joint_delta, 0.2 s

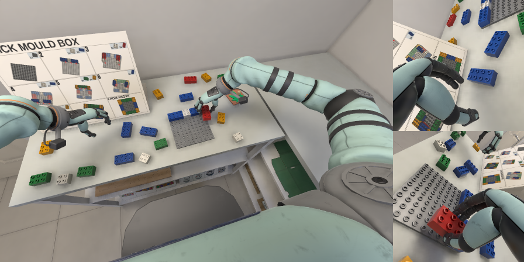R joints 53 63 -49 104 117 -69 -21, 462 -168 63, -4 2 -100, 15 99 1, 26, tips 12 21 104, 20 59 105, 5 60 105. L joints 42 73 -39 119 88 -63 24, 464 220 87, 0 0 -100, -70 71 0, 46, tips 13 -10 104, 20 -69 105, 6 -69 106. Torso joints 223. Base. Head -15 53. Camera 140 -20 528, 46 -16 -87, -26 -96 4

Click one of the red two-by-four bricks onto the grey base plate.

R499479495481539458429485t503529488i498483495m500487495 L500500500500500500500501t500501500i500500500m500500500 B500500500
